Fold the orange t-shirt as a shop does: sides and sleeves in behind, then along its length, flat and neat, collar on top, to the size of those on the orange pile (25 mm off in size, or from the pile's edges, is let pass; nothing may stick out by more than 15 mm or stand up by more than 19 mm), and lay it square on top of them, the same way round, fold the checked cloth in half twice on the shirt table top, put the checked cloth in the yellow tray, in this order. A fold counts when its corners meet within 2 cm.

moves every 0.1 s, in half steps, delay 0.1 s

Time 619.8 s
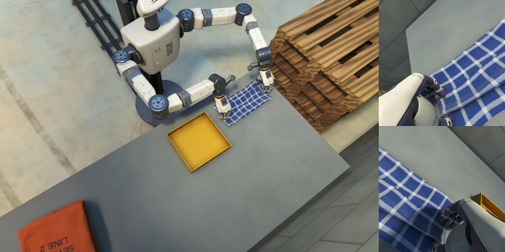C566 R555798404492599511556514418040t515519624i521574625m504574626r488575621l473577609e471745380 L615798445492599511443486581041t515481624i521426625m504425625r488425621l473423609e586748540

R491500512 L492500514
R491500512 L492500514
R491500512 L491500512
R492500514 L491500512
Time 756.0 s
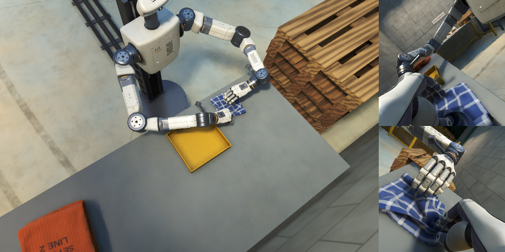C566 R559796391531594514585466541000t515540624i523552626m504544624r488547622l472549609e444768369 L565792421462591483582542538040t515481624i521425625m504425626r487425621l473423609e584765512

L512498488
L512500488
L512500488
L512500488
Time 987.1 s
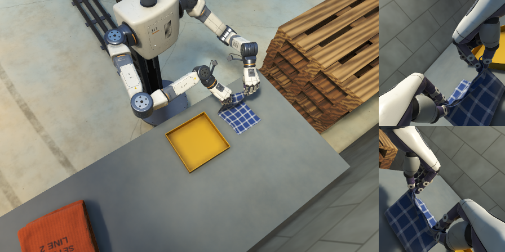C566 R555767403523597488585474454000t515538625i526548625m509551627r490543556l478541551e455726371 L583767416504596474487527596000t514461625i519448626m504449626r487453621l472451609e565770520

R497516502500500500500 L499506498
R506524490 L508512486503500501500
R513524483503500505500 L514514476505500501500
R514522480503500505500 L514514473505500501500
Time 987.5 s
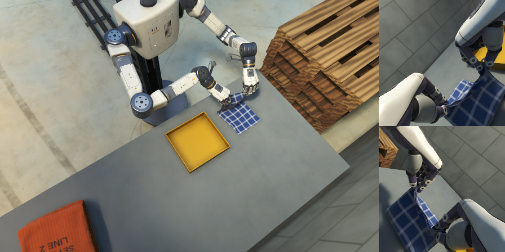C566 R554771402523597488585474454000t515538625i526548625m509551627r490543556l478541551e454727371 L583769415504596474487526596000t514461625i519448626m504449626r487453621l472451609e564770521

R514520480503500505500 L514514473505500501500
R514520480503500505500 L516514476507500500500
R513520483503500505500 L516516476507500500500
R513520483503500505500 L515518477505500501500
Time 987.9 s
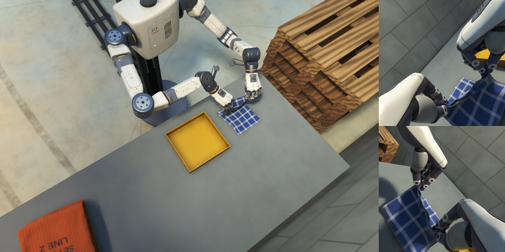C566 R557775399519598490586479453000t515538625i526548625m509551627r490543556l478541551e455728372 L586772410503598479487522597000t514461625i519448626m504449626r487453621l472451609e565769515

R512520481503500505500 L515518477504500500500
R514520480503500505500 L515518477506500499500
R512520481503500505500 L515520477507500500500
R513520483503498505500e509498504 L516520479505500501500
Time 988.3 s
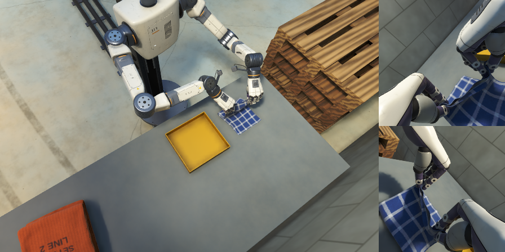C566 R560779395515599492586483452000t515538625i526548625m509551627r490543556l478541551e456729373 L589776406503598483487517598000t514461625i519448626m504449626r487453621l472451609e565767510

R515520482503500505500e513500506 L516520479505500501500
R515520482503500505500e513500506 L516520479506500499500
R515522482503500505500 L517522481506498499500
R515520482503500505500 L515520482504498500500
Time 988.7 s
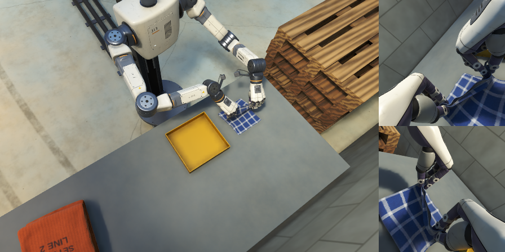C566 R563784391511599494587488452000t515538625i526548625m509551627r490543556l478541551e459729374 L592780402502599487487513598000t514461625i519448626m504449626r487453621l472451609e565765504

R512518486 L513516483504500500500
R511516487502500503500 L512514486504500500500
R507512489 L510510489503500501500
R505508492499500503500 L507508491
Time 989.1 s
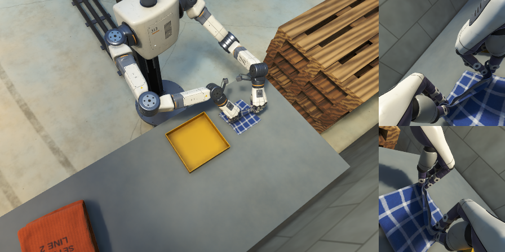C566 R565787388508600496587491452000t515538625i526548625m509551627r490543556l478541551e461730375 L595783399502600491486510599000t514461625i519448626m504449626r487453621l472451609e565764500

hold
R500502500 L502502499502500499500
L501500502
hold
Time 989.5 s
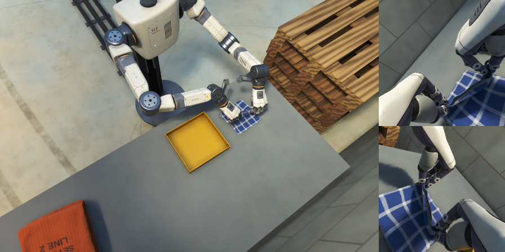C566 R566788388508600496587491452000t515538625i526548625m509551627r490543556l478541551e462731376 L595784398502600491487509599000t514461625i519448626m504449626r487453621l472451609e565763499

hold
R502502499 L502502499
R502504496 L503504498
R506506494501500502500 L505506497
R508508490 L507508496
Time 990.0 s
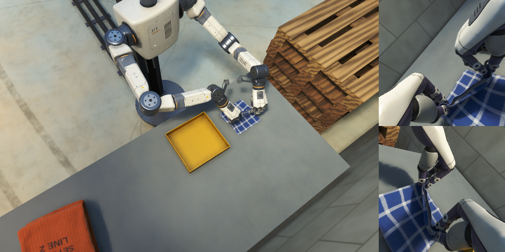C566 R566788387508600496587491452000t515538625i526548625m509551627r490543556l478541551e462731376 L595785398502600491487509599000t514461625i519448626m504449626r487453621l472451609e565763498

R510508489501498502500 L510512494501500502500
R512510488 L512514493
R513512487 L512514493
R513512487501500502500 L510514494502500499500
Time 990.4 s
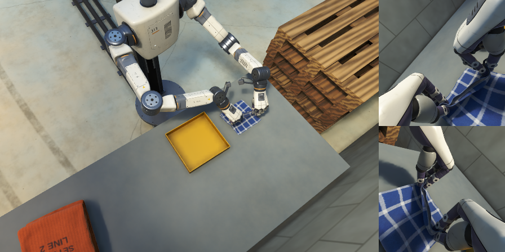C566 R568790385506600496588493453000t515538625i526548625m509551627r490543556l478541551e463732377 L597787396501600492487508599000t514461625i519448626m504449626r487453621l472451609e565763497

R513510487 L511516496503500501500
R512510488501500502500 L510516494503500501500
R512512488501500502500 L510516494
R513512487501500502500 L510516494502500499500
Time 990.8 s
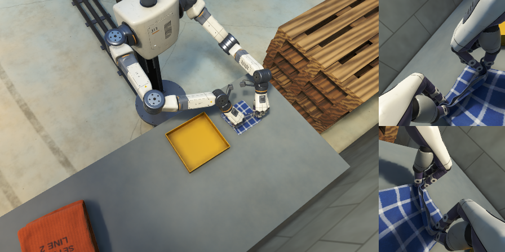C566 R571793383505600497588494452000t515538625i526548625m509551627r490543556l478541551e466733379 L599791395500600494487506599000t514461625i519448626m504449626r487453621l472451609e565762495

R514512489501500502500 L511516496503500501500
R512514488501500502500 L511516496503500501500
R511512491501500502500 L510514497
R509510492501500502500 L507512496502500499500
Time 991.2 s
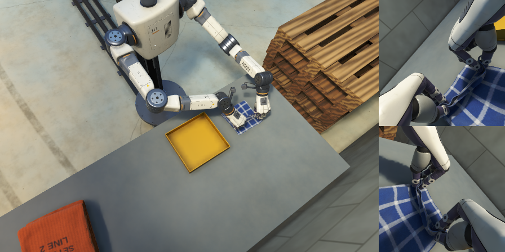C566 R574795381504600498588496452000t515538625i526548625m509551627r490543556l478541551e469734381 L602794394500600495487505599000t514461625i519448626m504449626r487453621l472451609e564761493

R508506493501500502500 L505508497502500499500
R504504495 L504506500
R502502496
hold
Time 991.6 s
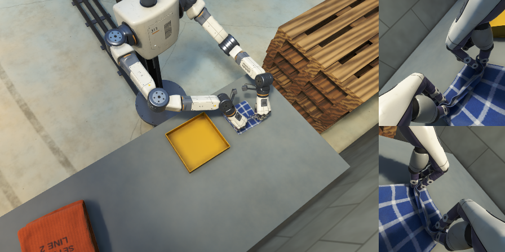C566 R575796380503600499588497452000t515538625i526548625m509551627r490543556l478541551e470734383 L602795394500600496487504599000t514461625i519448626m504449626r487453621l472451609e564760492

hold
R500500500
hold
R498498501e501492497 L500498500
R495496503 L498494501
R492490507499500498500 L496490505
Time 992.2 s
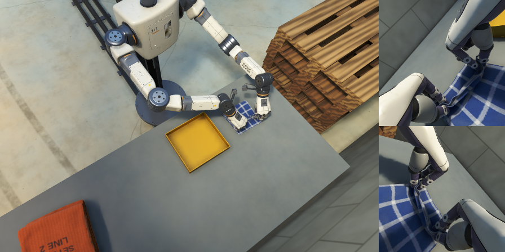C566 R575796380503600499588497452000t515538625i526548625m509551627r490543556l478541551e471734383 L602795394500600496487504599000t514461625i519448626m504449626r487453621l472451609e564760492

R490488511 L493486509
R488482514498500497500 L490482511497500499500
R484478516498500497500 L487476513
R483476519498500497500 L485474514496500500500
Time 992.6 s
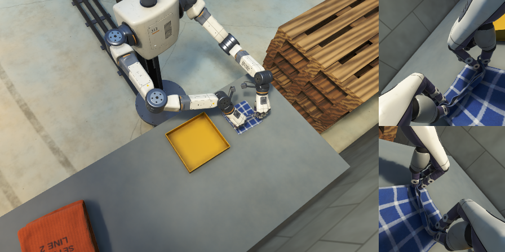C566 R573793382505600498588494452000t515538625i526548625m509551627r490543556l478541551e468733381 L601792396501600495487505599000t514461625i519448626m504449626r487453621l472451609e565761494

R482474520498500497500 L485470514496500500500
R482474520 L486470515496500500500
R483474519499498498500 L486470515497500499500
R484474516498500497500 L486472515497500499500
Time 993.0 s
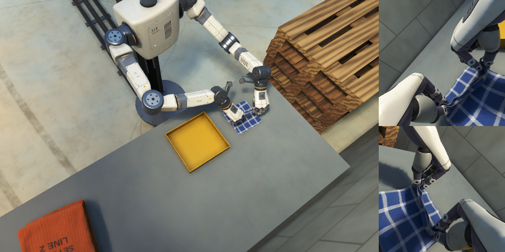C566 R569788386507600496588492452000t515538625i526548625m509551627r490543556l478541551e465731378 L598786398501600492487508599000t514461625i519448626m504449626r487453621l472451609e565763498

R483474519498500497500 L486472515496500500500
R482474520498500497500e487486489 L484472516496502500500
R483476522498500497500e487484489 L485472518496500500500
R483476522498500497500 L484474521495500499500
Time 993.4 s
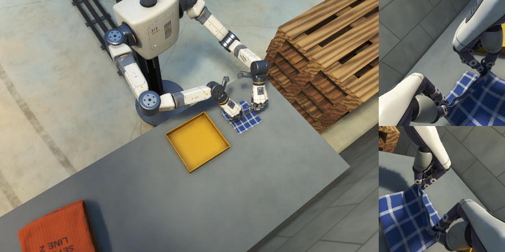C566 R566783390510599494587488453000t515538625i526548625m509551627r490543556l478541551e462729375 L595780402501599489487511599000t514461625i519448626m504449626r487453621l472451609e566764502

R483476519498500497500 L484474521495500499500
R483474519497500495500 L484474521495500499500
R483476522497498495500 L484476521496500500500
R483476522497500495500 L484478521494500501500
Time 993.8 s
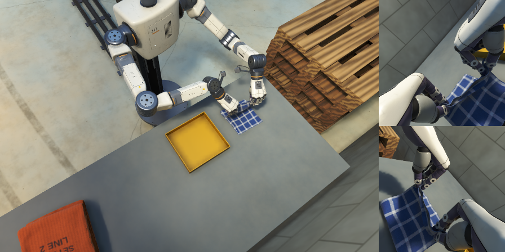C566 R563778394514599493587484453000t515538625i526548625m509551627r490543556l478541551e459727374 L591775406503599485487516598000t514461625i519448626m504449626r487453621l472451609e566765507

R483474519497500495500 L484478524493500500500
R484474521497500495500 L484480524493500500500
R484476521497500495500 L484480524493502500500
R483478522497500495500 L483482526493502500500
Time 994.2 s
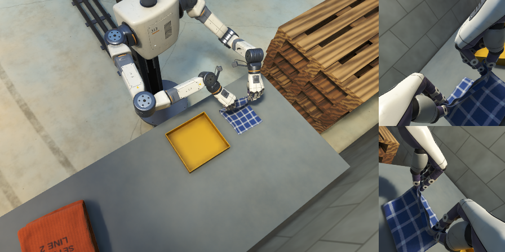C566 R560772398518598490586480453000t515538625i526548625m509551627r490543556l478541551e457726372 L588770410503598480487520597000t514461625i519448626m504449626r487453621l472451609e566767512

R482480520496500493500 L481484527495500499500
R481480523496500493500e492492495 L480488528493500500500
R481482523497500495500e496494498 L481488527493500500500
R482484525497500495500e496496498 L481492530493500500500
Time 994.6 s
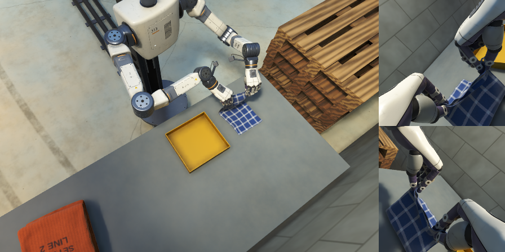C566 R556768402523597488585474454000t515538625i526548625m509551627r490543556l478541551e455725371 L584767415504597475487526596000t514461625i519448626m504449626r487453621l472451609e566769518

R480490526496500493500e494502497 L479494531493500500500
R479496527496498493500e495504499 L478500529493500500500
R477502528497500495500e495510499 L477502528493500500500
R483506519498500497500e498508501 L483506519
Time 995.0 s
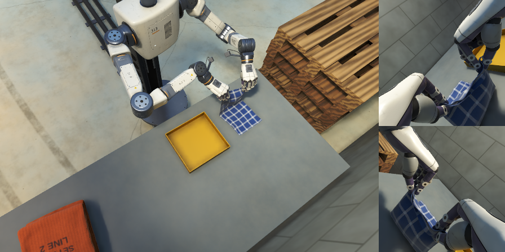C566 R552766407527595485584469455000t515538625i526548625m509551627r490543556l478541551e454725371 L580766421504595470487531594000t514461625i519448626m504449626r487453621l472451609e563771526

R495510503500500500500 L496506500
R506512487502500503500 L507506484503500501500
R512514477503500505500 L513506471507500500500
R514514473504500507500 L517508469508500502500
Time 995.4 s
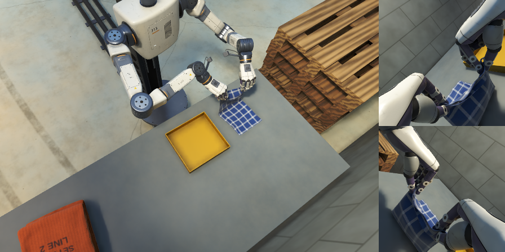C566 R551768408527595486584470455000t515538625i526548625m509551627r490543556l478541551e454727371 L579767421504595470487531594000t514461625i519448626m504449626r487453621l472451609e562772528

R517516474504500507500 L518506468507500500500
R518518475504500507500 L519510470507500500500
R517518478503500505500 L519510470507500500500
R516518476503500505500 L518514471507500500500
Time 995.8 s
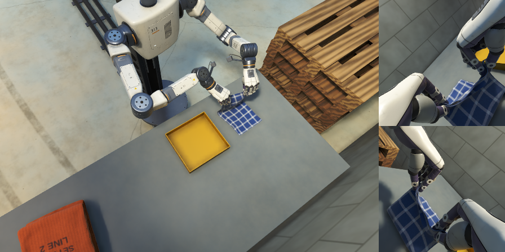C566 R555772402522597488585475454000t515538625i526548625m509551627r490543556l478541551e454727371 L583769415503597475487525596000t514461625i519448626m504449626r487453621l472451609e564770520

R516520476504500507500 L518514471507500500500
R516522476504500507500e505496501 L517518474507500500500
R516524479503500505500 L515522475507500500500
R516524479501500506500 L516522476507500500500
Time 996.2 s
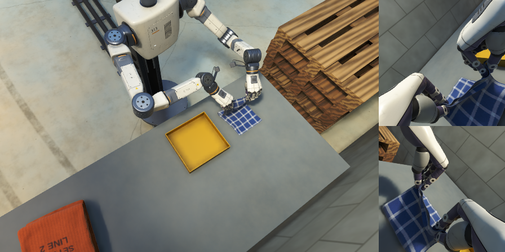C566 R558776398518598491586480453000t515538625i526548625m509551627r490543556l478541551e455727372 L586773409502598480487520597000t514461625i519448626m504449626r487453621l472451609e565768513

R516524479502500508500 L516522476507500500500
R516524479504500507500 L516522476507500500500
R516524479503500505500 L516524476
R516524479503500505500 L516524476504500500500
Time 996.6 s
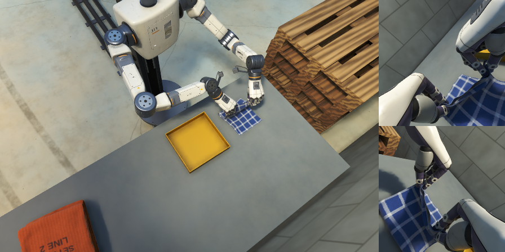C566 R561781394513599493587485453000t515538625i526548625m509551627r490543556l478541551e457728373 L590777405502599486487515598000t514461625i519448626m504449626r487453621l472451609e566766508

R516522479503500505500 L516524479507500500500
R515522482503500505500 L517522481507500500500
R511518484503500505500 L513520483507500500500
R509516488 L511516487
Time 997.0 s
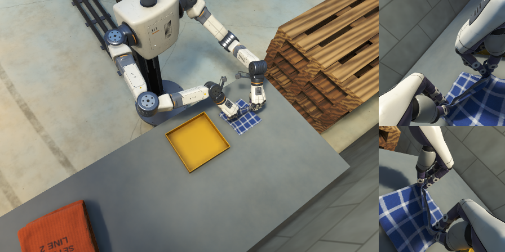C566 R564786390509599495587490453000t515538625i526548625m509551627r490543556l478541551e460729374 L593782401501599490487510599000t514461625i519448626m504449626r487453621l472451609e565764502

R508510490501500502500 L508510490
R504506495501500502500 L506506494502500499500
R501502497
hold
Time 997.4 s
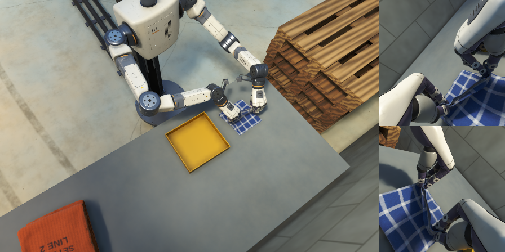C566 R565787388508600496588491452000t515538625i526548625m509551627r490543556l478541551e461730375 L594784399501600492487508599000t514461625i519448626m504449626r487453621l472451609e565763500

hold
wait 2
R502502499 L502502499
R502504496 L503504498
R506508494 L507508496
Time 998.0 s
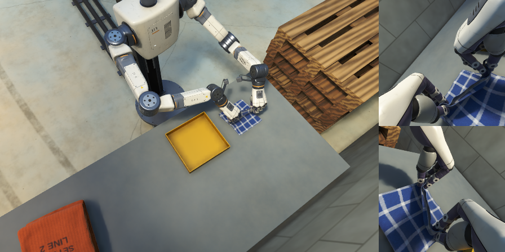C566 R565788388508600496587491452000t515538625i526548625m509551627r490543556l478541551e461730375 L594784399501600492487508599000t514461625i519448626m504449626r487453621l472451609e565763499

R508508493 L509510495
R512510493499498503500 L510512494
R513512490 L513512495
R514514489501500502500e514498508 L513514495502498499500
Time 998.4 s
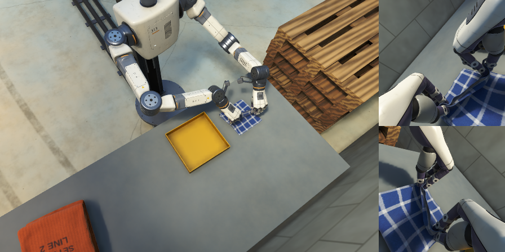C566 R567789387507600496588492453000t515538625i526548625m509551627r490543556l478541551e463731376 L596787398501600492487508599000t514461625i519448626m504449626r487453621l472451609e565763498

R513514487 L512514493
R514510489501500502500 L512514493
R513512490 L512516493501500502500
R514512489501500502500 L511516496503500501500
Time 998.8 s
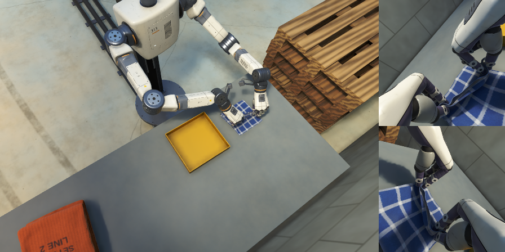C566 R570792384506600497588494453000t515538625i526548625m509551627r490543556l478541551e465731378 L599790396501600493486507599000t514461625i519448626m504449626r487453621l472451609e565762497

R514512489501500502500 L511516496503500501500
R514512489 L512516497
R514512489501500502500 L511516496502500499500
R513510490 L510514497503500501500
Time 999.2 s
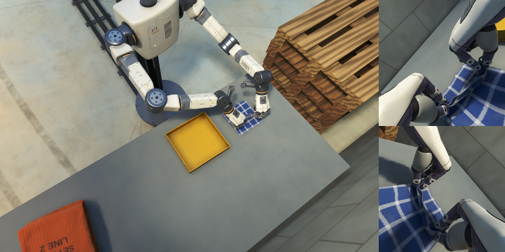C566 R573795382504600498588495453000t515538625i526548625m509551627r490543556l478541551e468732380 L601793396500600494486506599000t514461625i519448626m504449626r487453621l472451609e565761495

R509508492501500502500 L508512498503500501500
R506506494 L506510499
R504504495499500503500 L503508498502500499500
R502504496
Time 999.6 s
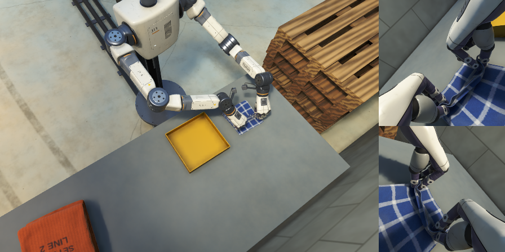C566 R575796381503600498588496453000t515538625i526548625m509551627r490543556l478541551e470733382 L602795395500600496486504599000t514461625i519448626m504449626r487453621l472451609e564760493

R502502499
hold
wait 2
R505500492t502521492i496493497m497490494r500500501l500500501 L506500494t503479492i501512496m500503498r500497501l500498501
R508498486t501505497i499505501m499503498r500498503 L510498489t502495497i502499500m500493500r500492501l498489502
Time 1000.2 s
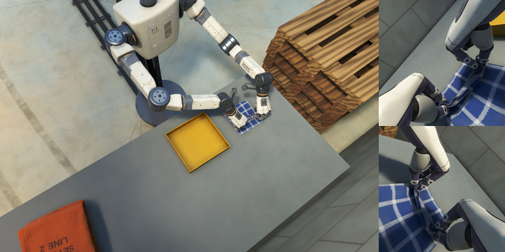C566 R575796381503600498588497453000t515538625i526548625m509551627r490543556l478541551e471733383 L602796395500600496486504599000t514461625i519448626m504449626r487453621l472451609e564760493

R510498482t501487499i499519501m499517499r500499505l501498505 L513496483t501514499i502483500m500482501r498477501l499478501
R512498481t501480500i499523501m500523500r500498506l501498508 L512498481t500521499i500479499m500478500r499476500l501476500
R513496483t500478500i499520499m498521499 L509498481t500523500i499479499r501481500l501485499
R512496486t500488500i499513499m498510499r500500502 L509496483t500512500i500489499r502491499l501492499
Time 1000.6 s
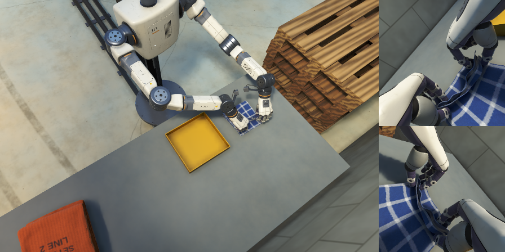C566 R577796377502600498588497453018t515530624i525562626m508565626r490541561l479539555e473733384 L605795392500600497486503599020t515469624i521436626m504434626r486434622l471432610e564757489

R510496485t500497499i499505499m499502499r500500502 L510496485i500497500l501496499
R510496485r500500502 L510494485
R509490488t500501500 L509490488t500499500r500499500
R507484491r500500502 L507484491
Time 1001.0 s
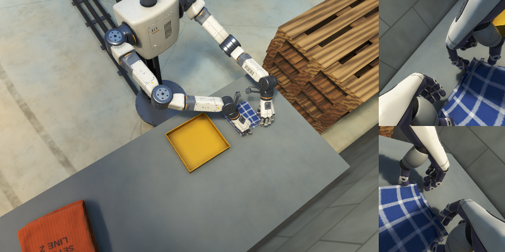C566 R579795374502600498588497453040t515519624i524575625m506575625r490541564l479539559e475733386 L607794389500600497486503599041t515482624i521425626m504426625r488426621l473424609e564754484

R504476495 L504478495
R501472497 L501474497
R499470498e495480491 L502470499
R498472501e498480492 L500470500
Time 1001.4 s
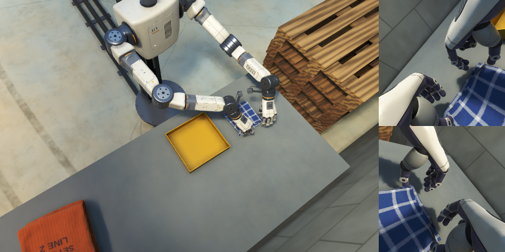C566 R580791373502600498588497453040t515519624i524574625m506575625r490541566l479539559e475731386 L608790388500600497486503599040t515481624i521426626m504426625r488425622l473423609e565751483

R499476503e494486494 L499476503
R499482503e495492496 L499482503
R500490500e499496498 L499490503
R500496500e497496499
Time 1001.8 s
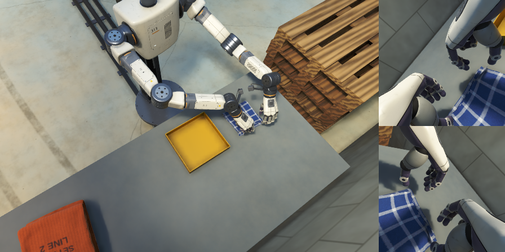C566 R580786373503600498588497453040t515519624i524574625m506575625r490541566l479539559e475728384 L608785388501600496486504599040t515481624i521426626m504426625r488425622l473423609e566750483

Re497496499
hold
hold
R500502500501500497500 L498502501t500488500i500513500m500512500r500512500l500512500
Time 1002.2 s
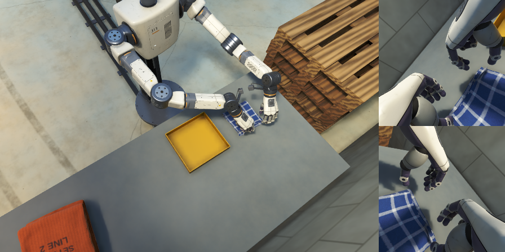C566 R580786373502600498588497453040t515519624i524574625m506575625r490541566l479539559e475727384 L608785388501600496486504599040t515481624i521426626m504426625r488425622l473423609e566750483

R500506500499500494500 L496506505497500499500
R499512498496500493500 L492510510t500488500i500514500m500513500r500512500l500512500
R501516497495500491500 L488514512496500500500t500491500
R502520499496500489500 L487518513495502499500t500497500i500505500m500505500r500505500l500505500
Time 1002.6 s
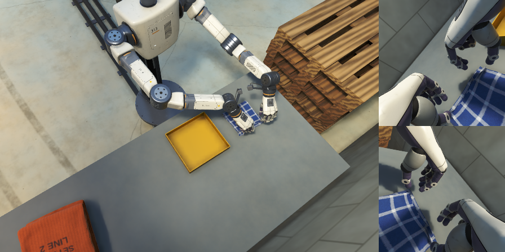C566 R580787373506600497588493453040t515519624i524574625m506575625r490541566l479539559e473728383 L607786389501600495486505599017t515470624i521438626m504437626r488436622l473435609e566752485

R500524500495500487500 L488524514493502500500t500496500r500504500l500504500
R500526500493500488500 L491526512t500498499i500503499m500502499
R501526497494500490500 L492528510496500500500t501493498i500504498m500503499
R501522497498500492500 L496528505t500499500i500500499m500501500
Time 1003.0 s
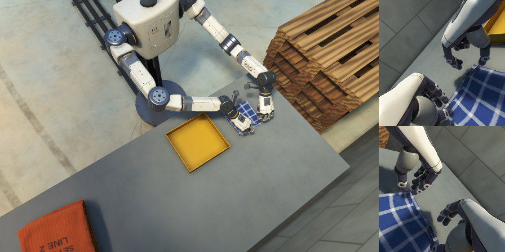C566 R581791373514599493587484453040t515519624i524574625m506575625r490541566l479539559e471732382 L604790391501600491487509599007t515465624i521443626m504442625r488442622l472440609e565758490

R501520497497500495500 L499524503i500498500
R502516499498500497500 L500516500497500499500
R502510499 L498512501
R500504500 L498508501
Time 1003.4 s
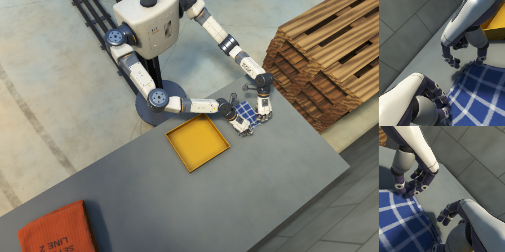C566 R581795372518598491586480454040t515519624i524574625m506575625r490541566l479539559e470735383 L604795392501599490487510599005t515463624i521443625m504443625r488442622l472440609e564761492

R500502500499500498500
hold
L500500500
hold
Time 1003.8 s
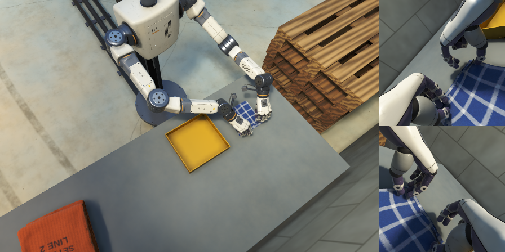C566 R581796372519598490586479454040t515519624i524574625m506575625r490541566l479539559e470736383 L604796392502599489487511599006t515464624i521443625m504443625r488442622l472440609e563762492

R500498500 L500502500
R502496499 L500504500
R502492496 L500506500
R501494495 L500508500
R503496494 L500508500
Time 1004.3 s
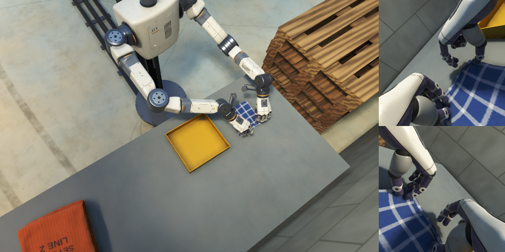C566 R581795372519598490586479454040t515519624i524574625m506575625r490541566l479539559e470736383 L604797392502599489487511599006t515464624i521443625m504443625r488442622l472440609e563762492

R505498492 L500506500
R505496492
R504498491 L500502500
R506498490
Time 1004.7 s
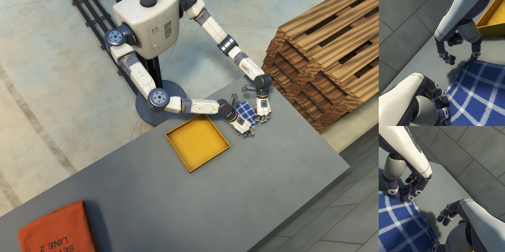C566 R582795370519598490586479454040t515519624i524574625m506575625r490541566l479539559e470735383 L604798392502599489487511599006t515464624i521443625m504443625r488442622l472440609e563762492

R507500491
R507500491
R505500492
R505500492
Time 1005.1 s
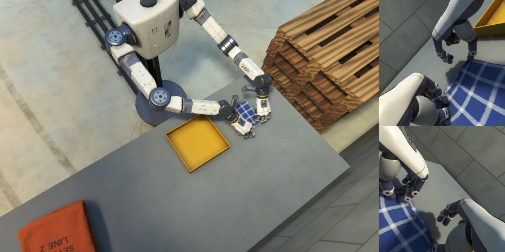C566 R583794369519598490586479454040t515519624i524574625m506575625r490541566l479539559e472735384 L604798392502599489487511599006t515464624i521443625m504443625r488442622l472440609e563762492

R505500492
R505502492
R505502492
R506504494
